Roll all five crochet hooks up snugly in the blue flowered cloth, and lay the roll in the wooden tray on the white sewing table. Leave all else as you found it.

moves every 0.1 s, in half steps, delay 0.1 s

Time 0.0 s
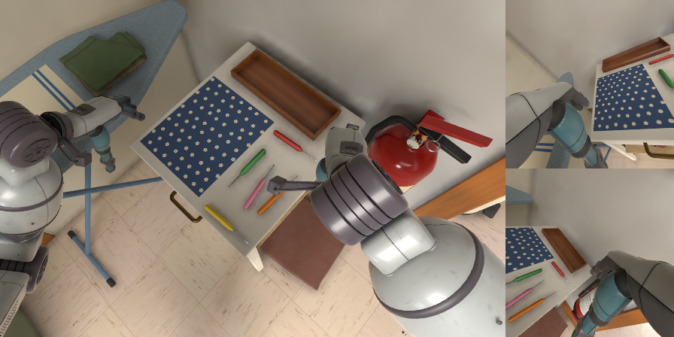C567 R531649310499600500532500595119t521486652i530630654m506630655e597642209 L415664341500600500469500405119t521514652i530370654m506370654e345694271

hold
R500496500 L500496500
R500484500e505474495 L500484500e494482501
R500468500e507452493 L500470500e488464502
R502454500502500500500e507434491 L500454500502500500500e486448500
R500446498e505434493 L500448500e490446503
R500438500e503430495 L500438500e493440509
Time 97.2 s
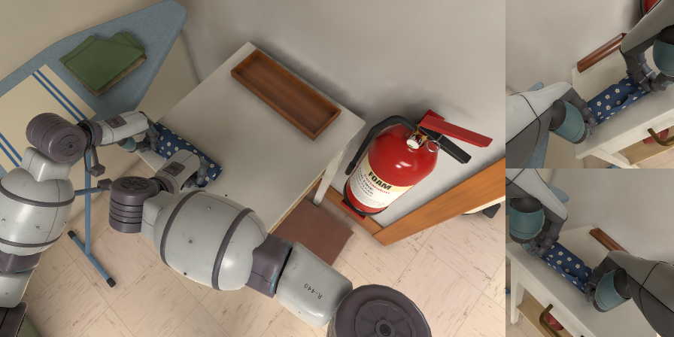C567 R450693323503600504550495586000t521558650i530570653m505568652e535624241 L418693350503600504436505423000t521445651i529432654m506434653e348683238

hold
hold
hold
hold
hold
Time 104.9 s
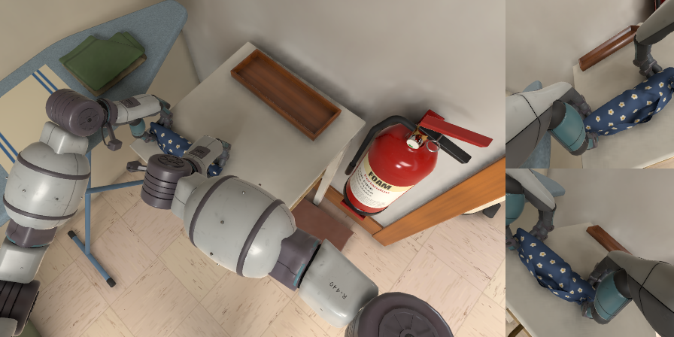C567 R462694332500600500547500588034t522533652i530587654m506588653e542624239 L423694363500600500437500422032t522465652i530416654m506411654e356678250

Rt500503499m500497500 Lm500502500
Rt500503499i500495499m500497500 Lt500498500i500503500m500503500
Rt500503500i500495499m500497500 Lt500497500
hold
Rt500502500i500497500m500498500 Lt500497500i500503500m500502500
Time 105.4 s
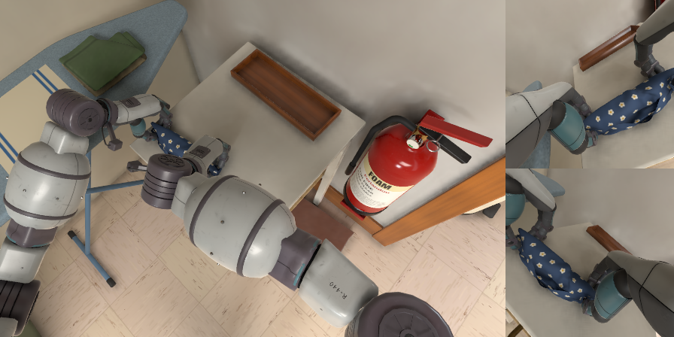C567 R462694332500600500547500588024t522538651i530582654m506583654e542624239 L423694363500600500437500422025t522462651i529420653m506415654e357678250

Rt500503500i500497500m500498500 Li500503500m500502500
Ri500497500m500498500 Lt500498500i500503500m500502500
Rt500503500i500496500m500498500 Lt500497500i500503500m500503500
Rm500497500 Li500503500
Rt500503500i500496500 Li500503500m500502500
Ri500496499m500497500 L500502500t499497500i500504500m500502500
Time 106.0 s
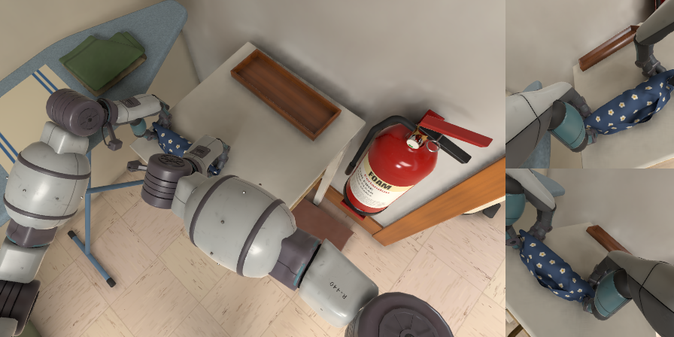C567 R462694332500600500548500588017t522542652i530579654m506580654e542624239 L423694363500600500437500422017t523458651i529423654m506419654e357678250

Rt500503499i500496499 Li500504499m500503500
Rt500503499i500496499m500497500 Lt500497500
Lt500497499i500503499m500503499
Lm500502500
Ri500498500m500499500 Li500502500
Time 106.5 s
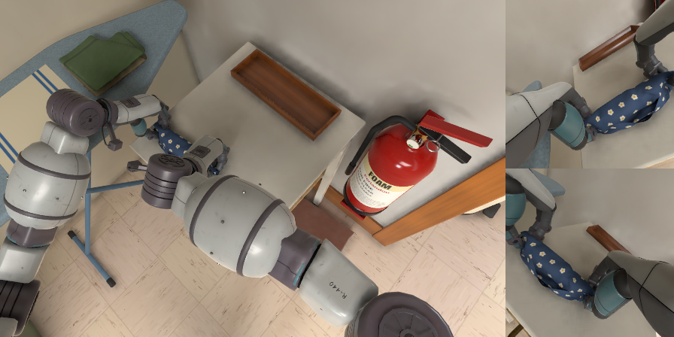C567 R462694332500600500548500588009t522546651i530575653m506576654e542624239 L423694363500600499437500422010t522455651i529427653m506422654e357678250

Rt500501500 Lt500499500m500501500
hold
Rt500502500i500498500m500499500 Lt500499500i500502500m500501500
R498496500 L500494500m500501500
R498486500i500498500m500499500 L500486500t500499500m500502500
R500478500t500501500i500498500m500498500 L498476500t500498500i500502500
R500472498 L498472500
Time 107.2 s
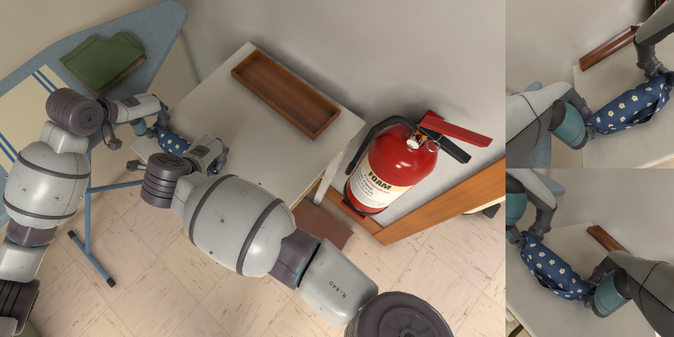C567 R462694332500600499547501588005t523548651i530572653m506574654e541623239 L423693363500600499437499422005t522452651i529430653m506425653e356678251

R500474498t500502500i500498500 L500472500t500498500m500501500
R500474500m500499500 L502476500t500498500i500502499m500501500
R502482502i500498500m500499500 L500484500m500502500
Rt499502500m500498500 Lt500498500
Ri500498500 L500498500i500503500
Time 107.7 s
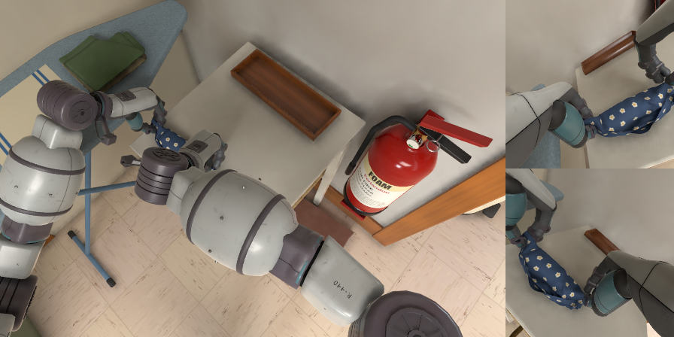C567 R462687332500600499548501588000t523550651i530570653m506572654e542620239 L423687363500600499437499422002t522451651i529431653m506427653e356676253

Rt499494502i500502501m500500501 Lt500497500m500501500
Rt499496502i500499501m500498501 Lt500497499i500504499m500501500
Rt499499502i500498501m500496501 Lt500496499m500502500
R500500500t500502501i500496500m500495500 Li500504499
Rt500504501i500496500m500495500
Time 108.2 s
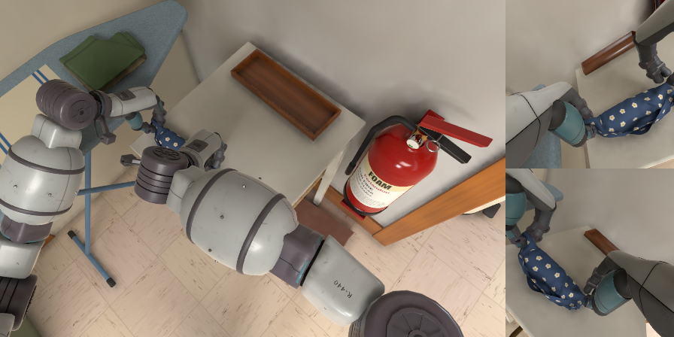C567 R462687332500600499548501588003t521547653i530569655m506570655e542620239 L423687363500600499437499422001t522451652i530431654m506429653e356675253

Rt500501500i500498500m500499500 Lt500495499i500505499
Rt501505498i500496499m500498499 Lm500501500
Rt501509497i500493498m500497499
Rt501511497i500492498m500496499 Lt500494498i500506498m500502500
Rt500504499i500497499m500499500
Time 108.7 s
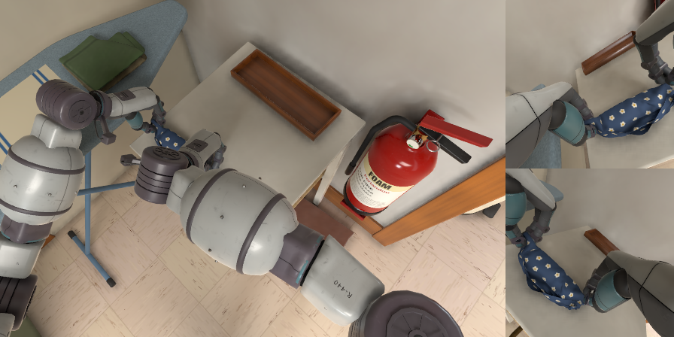C567 R462687332500600499548501588000t521551653i530565655m506564654e542620239 L423687363500600499437499422000t522451652i530431654m506430654e356676253

Rt500502499
Rt500502500i499498499
Rt500503499
hold
Rt501502499i500498499
Rt501503499i500497499
hold
R502496498t500502499i500498499m500501500 L500502500
R510484488502498500500t500493501i500507501m500510501 L498512500
